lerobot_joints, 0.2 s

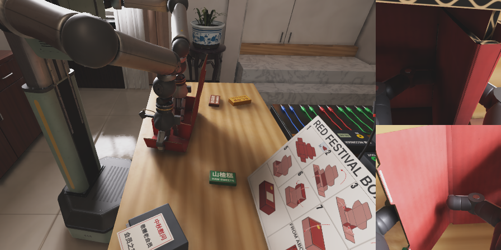R joints 89 35 -115 107 -73 -11 75, 454 -210 42, 0 -13 -99, 5 99 -13, 22, tips 0 -23 127, 23 94 136, 0 16 126, -23 95 135. L joints 86 21 -117 101 -68 -14 78, 465 118 11, 7 10 -99, 4 99 10, 5, tips 0 13 127, 23 -103 128, 0 -9 128, -23 -100 131. Torso joints 732. Base. Camera 619 -817 586, -10 81 -58, 99 15 3
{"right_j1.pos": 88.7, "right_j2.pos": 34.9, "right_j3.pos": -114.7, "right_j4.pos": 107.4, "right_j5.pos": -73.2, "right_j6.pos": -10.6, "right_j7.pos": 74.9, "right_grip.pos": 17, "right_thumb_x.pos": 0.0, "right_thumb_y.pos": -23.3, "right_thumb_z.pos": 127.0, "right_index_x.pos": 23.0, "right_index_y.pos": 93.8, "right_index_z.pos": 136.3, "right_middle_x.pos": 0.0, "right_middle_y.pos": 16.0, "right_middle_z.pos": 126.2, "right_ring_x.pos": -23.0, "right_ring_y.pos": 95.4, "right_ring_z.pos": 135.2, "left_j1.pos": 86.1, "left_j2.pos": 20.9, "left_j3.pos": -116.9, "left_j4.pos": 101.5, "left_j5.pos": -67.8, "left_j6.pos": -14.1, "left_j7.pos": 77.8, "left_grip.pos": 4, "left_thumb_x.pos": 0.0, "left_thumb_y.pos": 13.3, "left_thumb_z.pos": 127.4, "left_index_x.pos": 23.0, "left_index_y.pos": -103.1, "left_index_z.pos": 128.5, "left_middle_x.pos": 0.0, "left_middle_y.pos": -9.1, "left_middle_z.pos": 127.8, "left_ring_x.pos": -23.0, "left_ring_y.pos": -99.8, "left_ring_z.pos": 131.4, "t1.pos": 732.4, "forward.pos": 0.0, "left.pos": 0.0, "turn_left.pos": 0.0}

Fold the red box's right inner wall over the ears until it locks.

{"right_j1.pos": 89.9, "right_j2.pos": 30.0, "right_j3.pos": -116.4, "right_j4.pos": 105.7, "right_j5.pos": -75.1, "right_j6.pos": -9.2, "right_j7.pos": 78.3, "right_grip.pos": 14, "right_thumb_x.pos": 0.0, "right_thumb_y.pos": -21.3, "right_thumb_z.pos": 127.0, "right_index_x.pos": 23.0, "right_index_y.pos": 86.8, "right_index_z.pos": 140.3, "right_middle_x.pos": 0.0, "right_middle_y.pos": 16.0, "right_middle_z.pos": 127.2, "right_ring_x.pos": -23.0, "right_ring_y.pos": 88.4, "right_ring_z.pos": 140.2, "left_j1.pos": 84.9, "left_j2.pos": 18.0, "left_j3.pos": -118.1, "left_j4.pos": 98.7, "left_j5.pos": -69.1, "left_j6.pos": -14.6, "left_j7.pos": 78.9, "left_grip.pos": 0, "left_thumb_x.pos": 0.0, "left_thumb_y.pos": 1.5, "left_thumb_z.pos": 122.0, "left_index_x.pos": 23.0, "left_index_y.pos": -97.5, "left_index_z.pos": 133.3, "left_middle_x.pos": 0.0, "left_middle_y.pos": 7.5, "left_middle_z.pos": 118.8, "left_ring_x.pos": -23.0, "left_ring_y.pos": -92.5, "left_ring_z.pos": 137.1, "t1.pos": 734.0, "forward.pos": 0.0, "left.pos": 0.0, "turn_left.pos": 0.0}
